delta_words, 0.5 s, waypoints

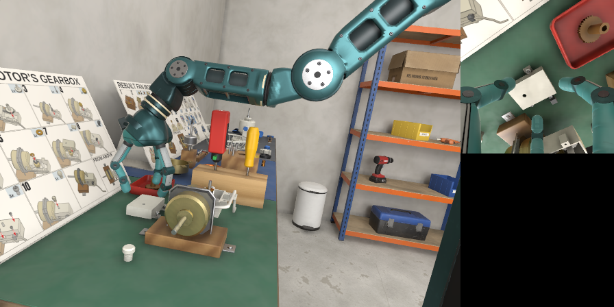R -151 218 623, 6 100 3, 93 -7 37, 72, tips 0 -44 152, 38 22 152, -39 22 152. Camera 1077, 3 20 98, 99 -13 0

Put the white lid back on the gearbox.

R right 4 down 36 away 1 tipnear 2 tipleft 3 open 1t500500500i501500500m500500500
